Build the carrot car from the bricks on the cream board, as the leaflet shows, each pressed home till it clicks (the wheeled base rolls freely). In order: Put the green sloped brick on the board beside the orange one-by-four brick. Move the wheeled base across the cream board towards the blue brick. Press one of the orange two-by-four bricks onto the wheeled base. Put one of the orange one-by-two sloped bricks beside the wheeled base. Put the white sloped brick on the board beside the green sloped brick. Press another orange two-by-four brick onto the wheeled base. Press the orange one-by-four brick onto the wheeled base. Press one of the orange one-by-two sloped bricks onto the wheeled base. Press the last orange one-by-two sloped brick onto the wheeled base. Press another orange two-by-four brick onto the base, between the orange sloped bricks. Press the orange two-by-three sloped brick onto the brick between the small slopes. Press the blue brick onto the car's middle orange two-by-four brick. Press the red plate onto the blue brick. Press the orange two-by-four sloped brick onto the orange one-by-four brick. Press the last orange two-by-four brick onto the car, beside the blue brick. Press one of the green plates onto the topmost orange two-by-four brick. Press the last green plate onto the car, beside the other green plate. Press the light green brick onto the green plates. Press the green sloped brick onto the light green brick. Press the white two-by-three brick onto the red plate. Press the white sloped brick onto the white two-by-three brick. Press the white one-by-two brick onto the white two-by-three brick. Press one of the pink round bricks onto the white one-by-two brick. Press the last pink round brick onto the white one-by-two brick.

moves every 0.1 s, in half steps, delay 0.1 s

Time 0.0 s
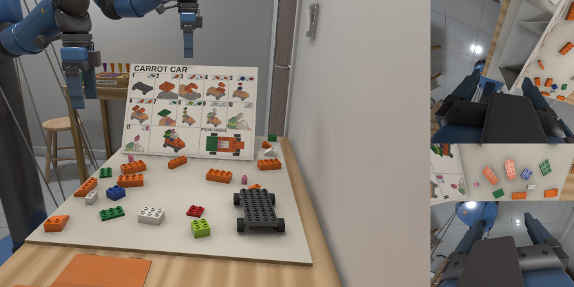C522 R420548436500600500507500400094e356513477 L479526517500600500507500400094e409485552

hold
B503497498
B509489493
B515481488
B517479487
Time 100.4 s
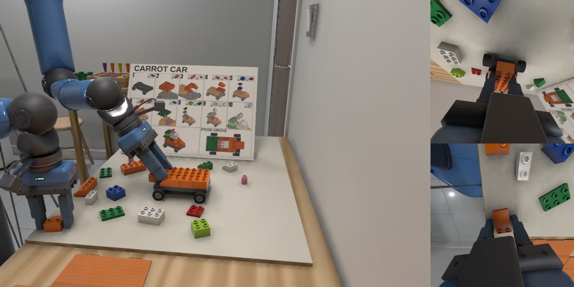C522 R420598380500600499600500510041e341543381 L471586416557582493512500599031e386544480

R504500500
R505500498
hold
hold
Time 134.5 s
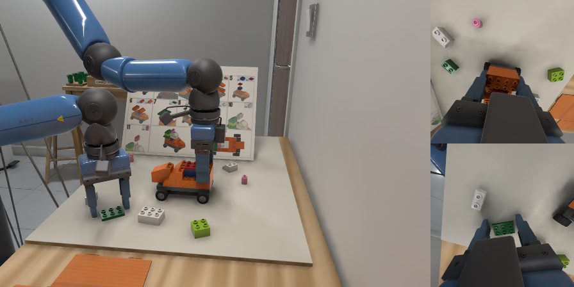C522 R443598395500600500588500547058e365544382 L495585414500600500488500401063e428525456

R505500498500500500460 L496504500501500503510
R503500497500500500460 L497500501501500503507
R501500498500500500460
L497500501500500500500
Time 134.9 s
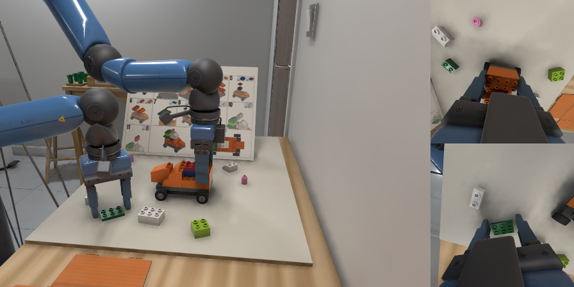C522 R444598394500600500588500547058e365544382 L495585414499600500488500401067e427525457

hold
R499500502500500500490
R499500502500500500490 L500496500
R500500500500500500490 L501474498
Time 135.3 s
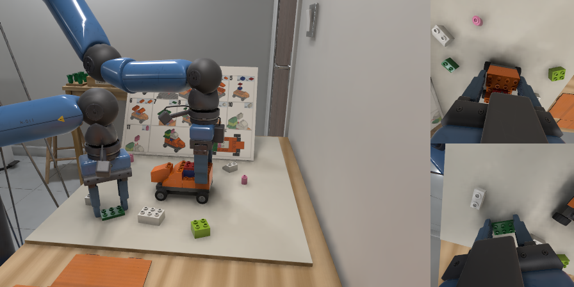C522 R443598394500600500588500547047e365544382 L494585414499600500488500401070e427525457

L498452504500504500500
L483446519498526495500
L461456537495550491500
L447472549496568489500
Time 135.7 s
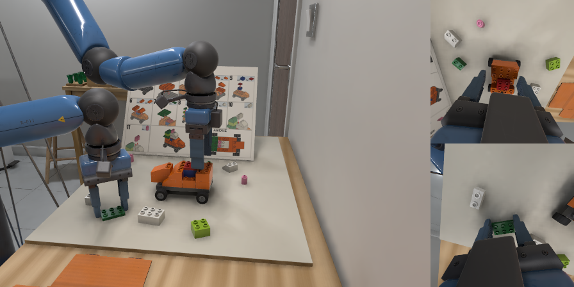C522 R444598394499600500588500547047e365544382 L492576416502600499475499403070e425527458

L439488552497578488488
L436498550499582487500
R502496501 L434502545503582488500
R505474502501502498500 L432506539505582489500
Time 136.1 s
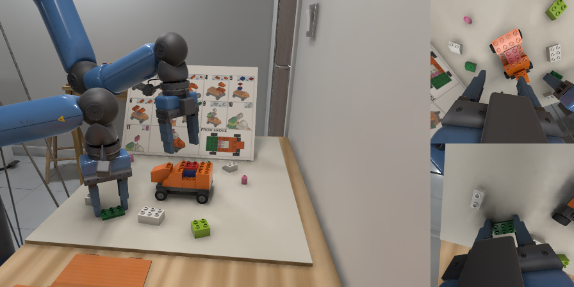C522 R443598394499600500588500547047e365544382 L479573427510599494425503433068e410538469

R515452507502504496500 L429508536507580490500
R537438519502512490500 L426510532509580491500
R563432531502520486500 L426512528510582493500
R583438540505526485500 L426516523511582496500
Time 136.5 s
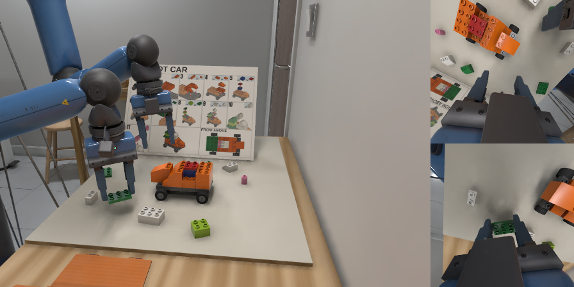C522 R449587397505600501591495541047e368544383 L463574435513599492401512489058e394543478

R598446546506530487500 L424518518512582499500
R604456552508532493500 L421520515511582500500
R608464553506534496500 L420520512510580502500
R605472554505534504500 L418524507512580503500
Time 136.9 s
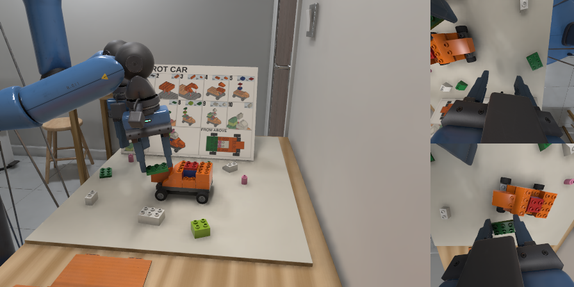C522 R471576408513599503597487519047e385540388 L446578439509599493414512549058e380544487

R601480553502534510500 L416526501511580505500
R589492545499532513500 L424528498510572507500
R575504538498526514500 L433532498507562508500
R550516525499518513500 L451534497506544507500
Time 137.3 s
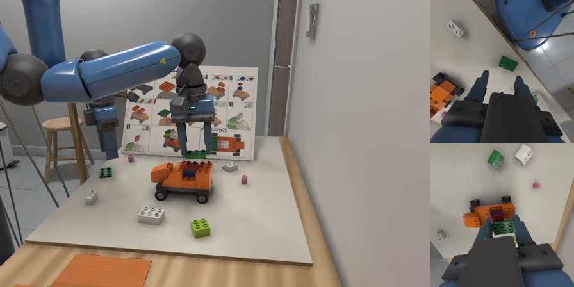C522 R492573419505600501600495494047e410527396 L429584439503600498454503589058e372544494

R529524513499510508500 L470530498505528504500
R513520506 L486518498
hold
R498500499 L498498499500500500500
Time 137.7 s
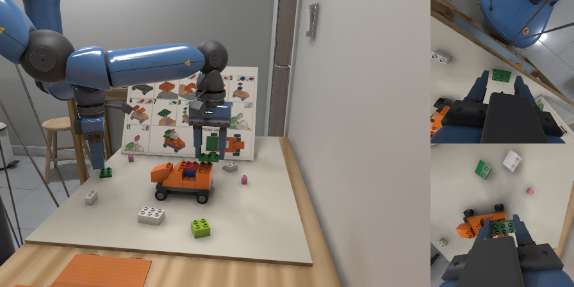C522 R498577421500600500599500488047e421516399 L423590439500600500471500596058e371543498

hold
hold
hold
R497500501
L498498499
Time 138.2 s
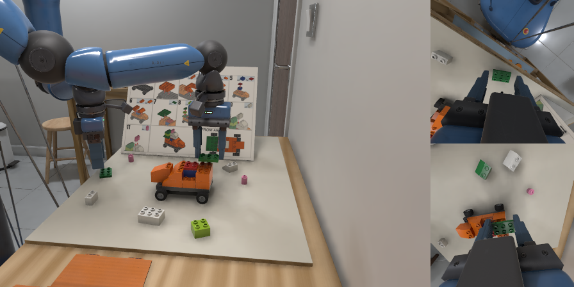C522 R498577421500600500599500488047e421516399 L423589438500600500471500596058e371543498

hold
hold
hold
R501502498500502500500 L498514499499500502500
R504504495 L497526501
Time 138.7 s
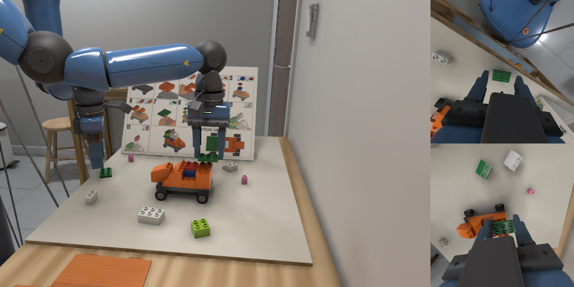C522 R497577422500600500599500488047e420517399 L422589438500600500471500596058e371543498

R503506497 L497532501
R501506498 L500530500
R500508500 L500524500
R498508499 L500518500
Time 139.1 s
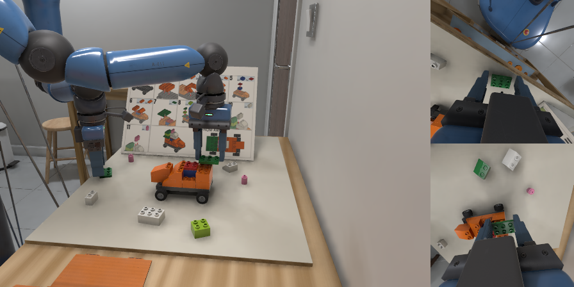C522 R498578421500600500599500487047e421516399 L422595438499600500471500596058e370543498

R497504501
hold
R497502501
R498504499 L497500501
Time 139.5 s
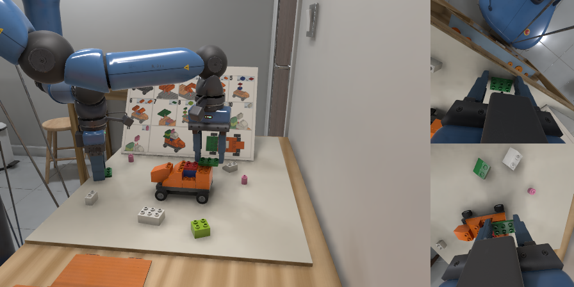C522 R498579421500600500599500487047e421517399 L422598438499600500471500596058e370543498

R499502497
R499504493 L500500500
R498508495
R499512497
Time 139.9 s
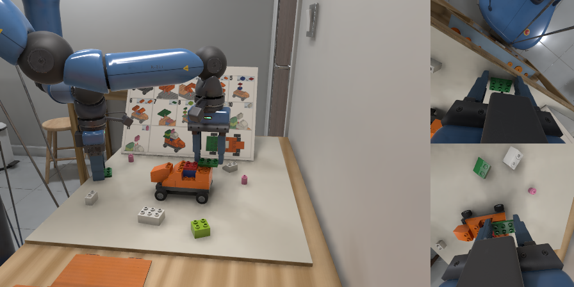C522 R497580421500600500599500487047e420517399 L422598439500600500471500596058e370543499

R499516497
R498520499
hold
hold
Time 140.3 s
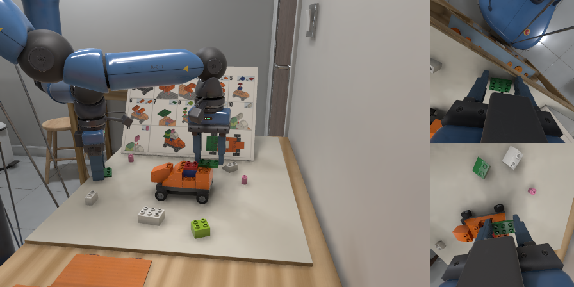C522 R498580421500600500599500487047e421516399 L422598439500600500471500596058e370543499

hold
hold
hold
R498508499
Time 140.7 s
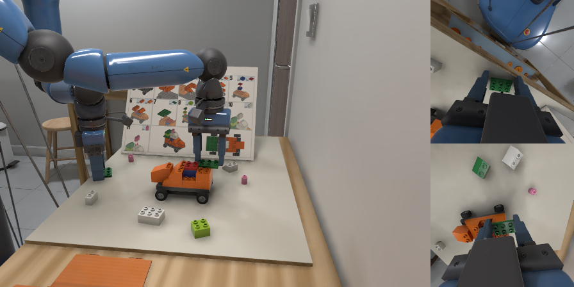C522 R498580421500600500599500487047e421516399 L422598438500600500471500596058e370543499

R498502499500500500510 L502500501500500500460
R498500499500500500507 L502500501500500500460
L500500500500500500460
hold
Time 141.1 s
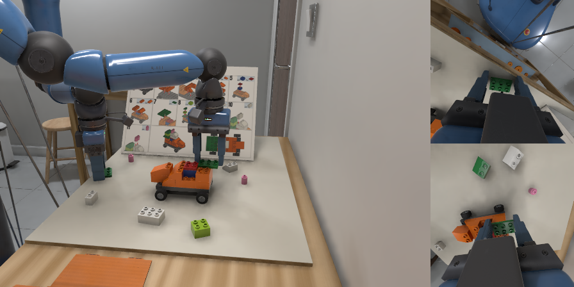C522 R498580421500600500599500487047e420517399 L422598439500600500471500596058e370543499

L498498499
L500498500500500500490
R501496498500502500500 L500500500500500500490
R500478496500510500500 L500500500500500500490
